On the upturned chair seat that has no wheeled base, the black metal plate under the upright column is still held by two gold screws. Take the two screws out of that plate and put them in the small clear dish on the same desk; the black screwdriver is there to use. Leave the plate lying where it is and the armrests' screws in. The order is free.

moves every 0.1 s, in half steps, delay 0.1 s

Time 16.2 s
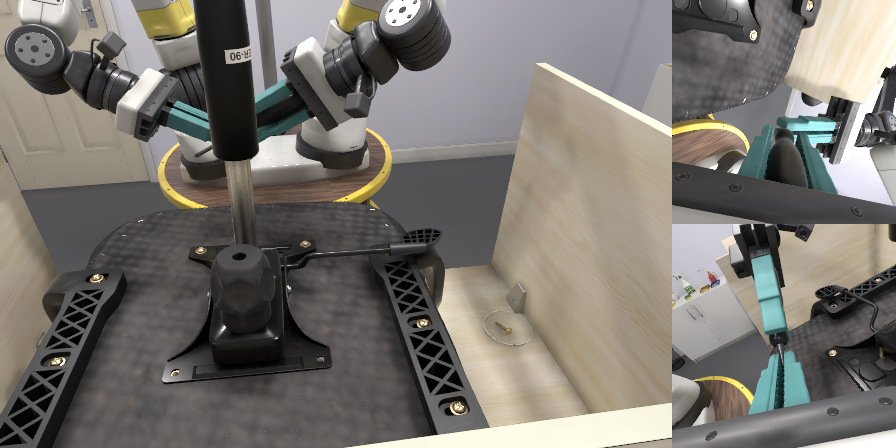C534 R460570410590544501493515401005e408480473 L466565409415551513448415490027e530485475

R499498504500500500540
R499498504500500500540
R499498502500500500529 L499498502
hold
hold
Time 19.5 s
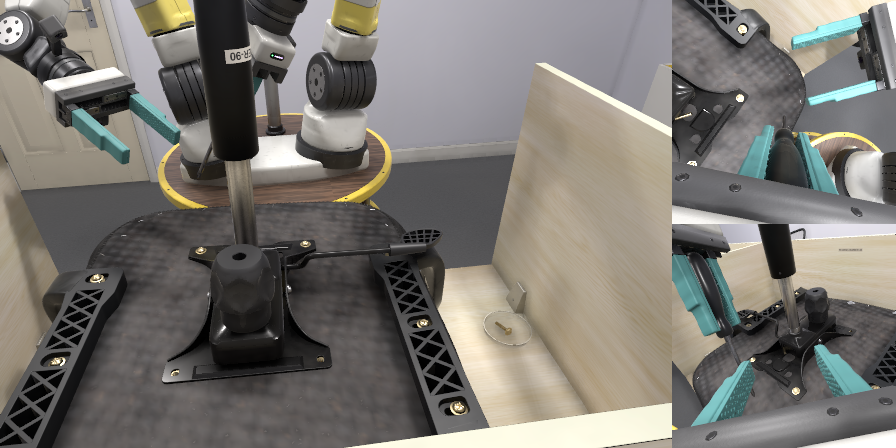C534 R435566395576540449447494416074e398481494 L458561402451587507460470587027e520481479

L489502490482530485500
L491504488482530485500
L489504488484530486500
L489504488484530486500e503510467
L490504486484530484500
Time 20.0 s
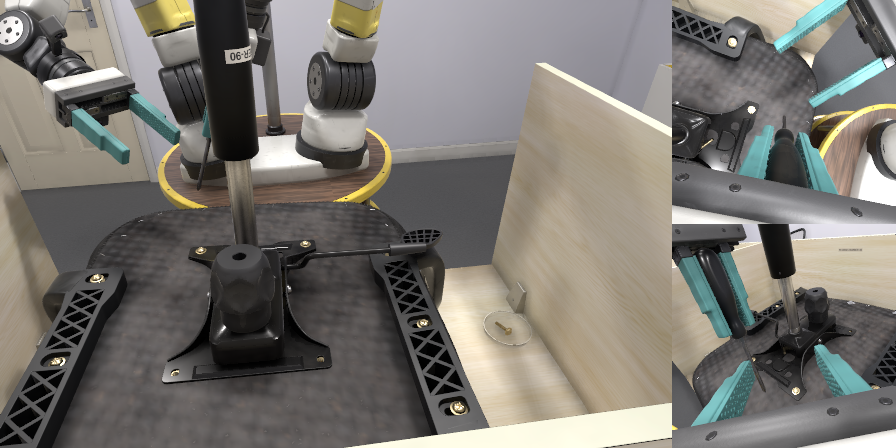C534 R435566395576540449447494416074e397481494 L455562399464593504483490598027e519483473

L493506485486532485500
L490506486488532485500
L490508486488532485500
L491510484488532485500
L491510482490534486500
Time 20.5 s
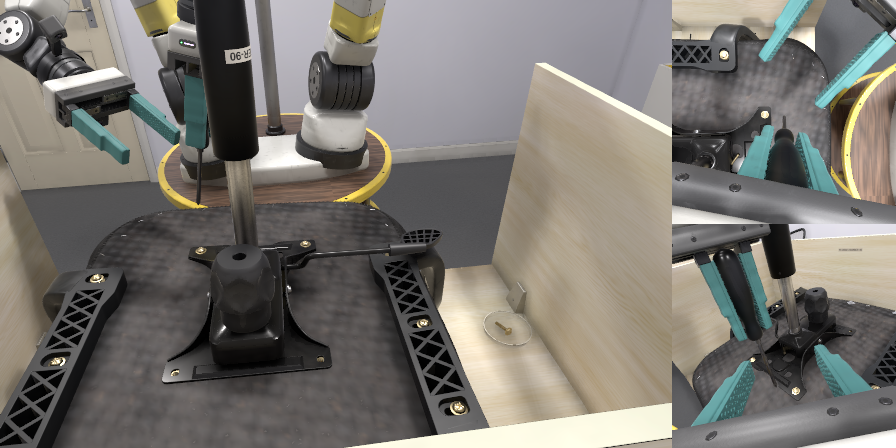C534 R435566395576540449447494416074e397481494 L452564394479598501513502599027e518485464

L491510482491534484500
L491510484491532484500
L491510484493532485500
L493516485494528487500
L494524487494522492500
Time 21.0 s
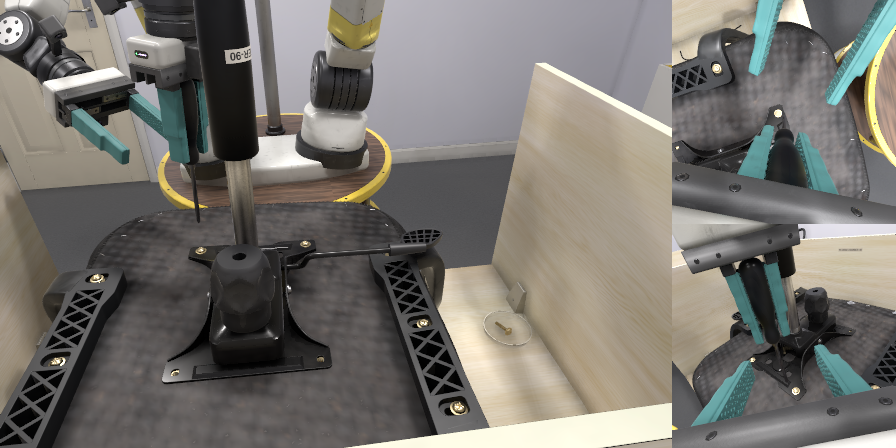C534 R435566395576540449447494416074e397481494 L449567389493600497544506590027e514489454

L496526492496514494500
L501524498
L501518503498502499500
hold
hold
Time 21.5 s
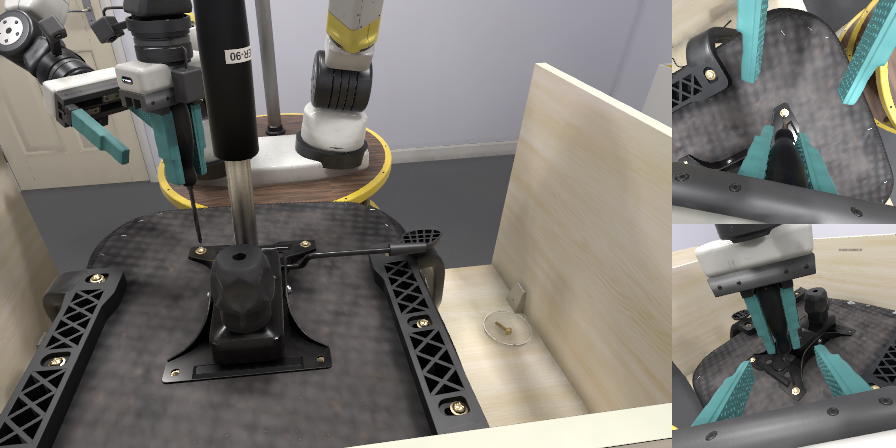C534 R435566395576540449447494416074e397481494 L448574386498600495554506584027e513491450

hold
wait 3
R506498502 L504498501
hold
hold
hold
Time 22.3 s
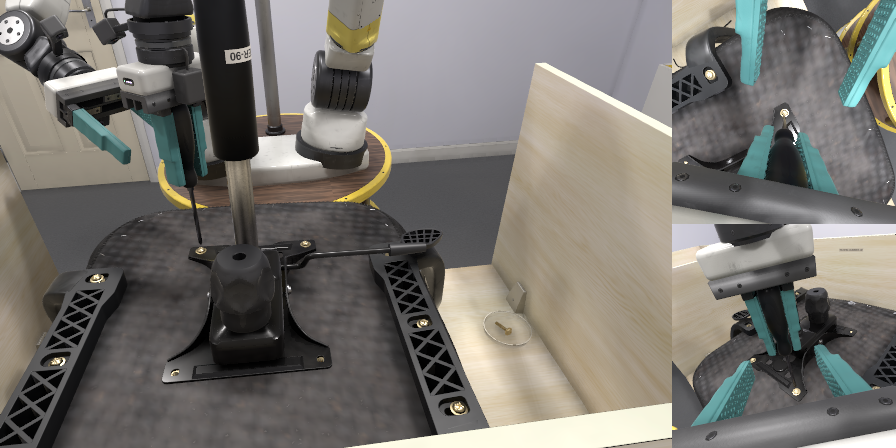C534 R436566395576540449447494415074e397481494 L448574386498600494554506584027e513491450

L501500504
L499504504
L499506504
L501506503
L501506503
L501506503
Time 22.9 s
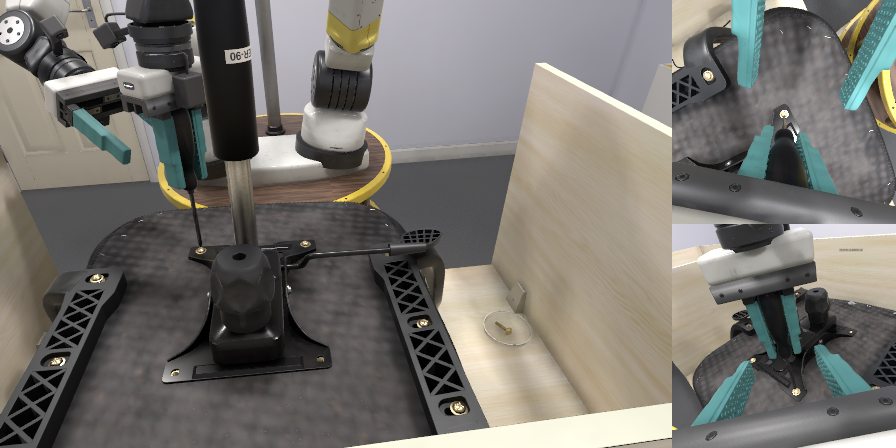C534 R436566395576540449447494416074e397481495 L448575386498600495554506584027e513491450

L502506505
L504506506
L504508506
L504508506
L503506503
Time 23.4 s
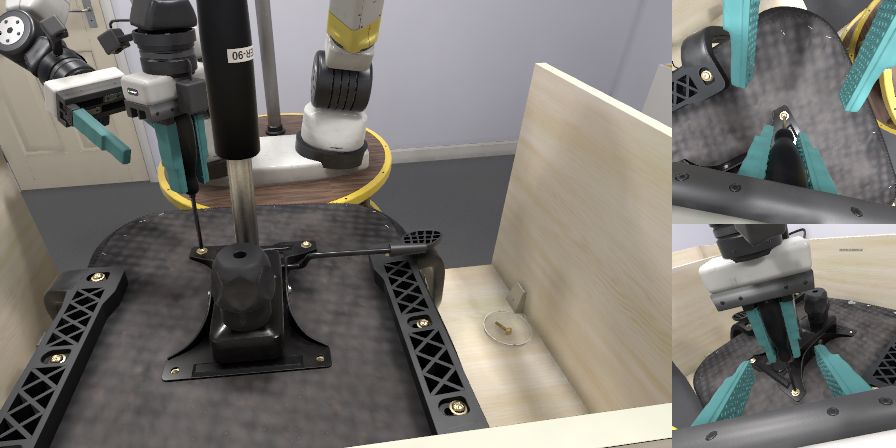C534 R436566395576540449447494416074e397481495 L448577387497600494554506584027e513491450

hold
hold
R511504500 L503504503497500501500
R523512495497500501500 L504506506496500501500
R536520489
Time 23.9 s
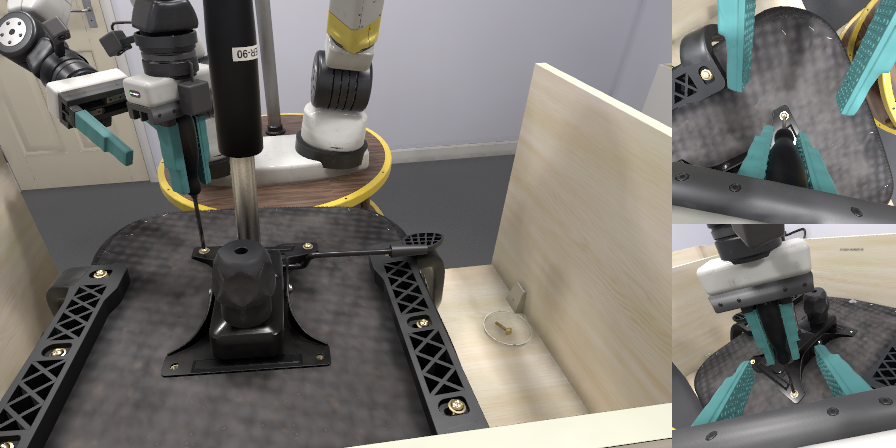C534 R437567394576540449447494416074e398481494 L449578388497600494554506584027e513491450

R543524486
R548526479 L501506503500500500500
R550524473
R542520477
R532514482498500499500
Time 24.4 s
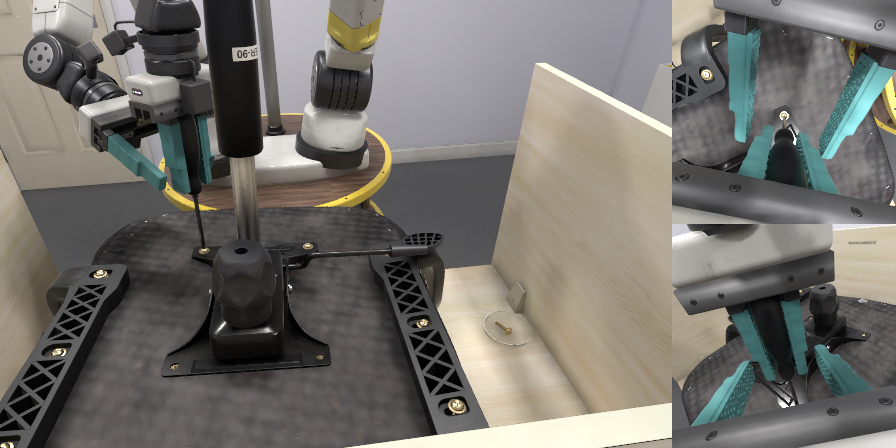C534 R449574388576540449447493415074e403480481 L449578388497600493554507584027e514491451

R521510488
R515506493
hold
hold
hold
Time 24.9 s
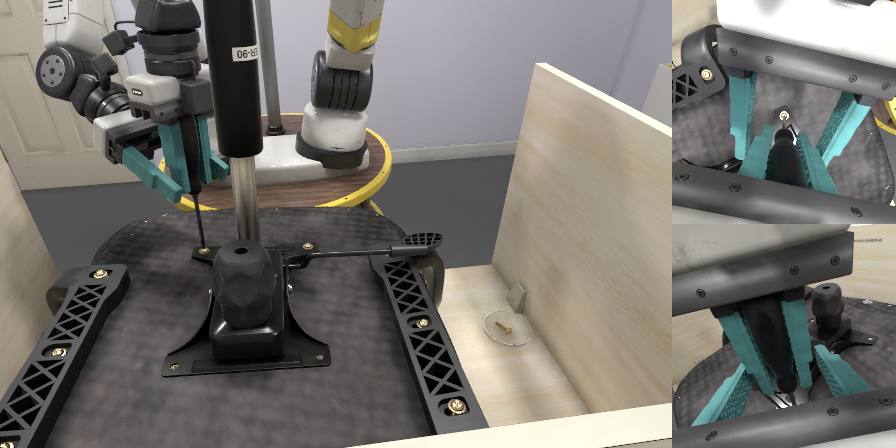C534 R453576385576540449447493415074e407480474 L449578388497600493554507584027e514490451

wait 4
R499500502500500500460
R499500502500500500460
R501498503499500502460
hold
R501498503500500500460
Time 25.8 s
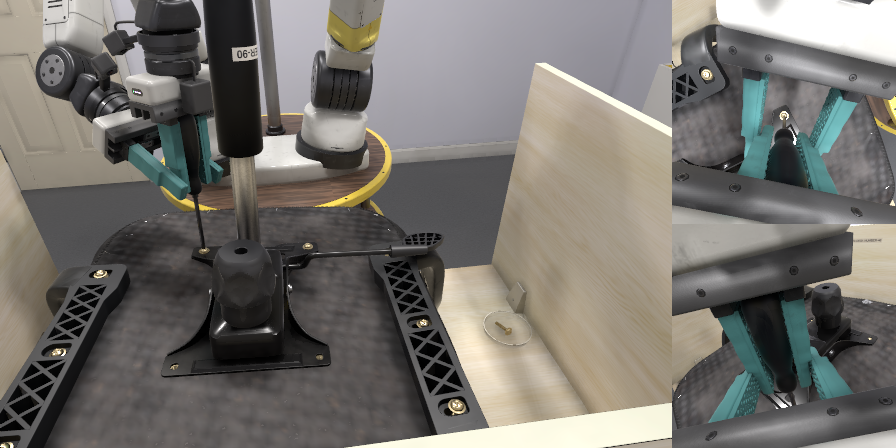C534 R453576385576540449447493416049e407480474 L449578388497600493554507584027e514490452

R499498502500500500460
R499498502500500500460
R501498503500500500460
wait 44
L501514503
L501522503
L501528503
L501534503
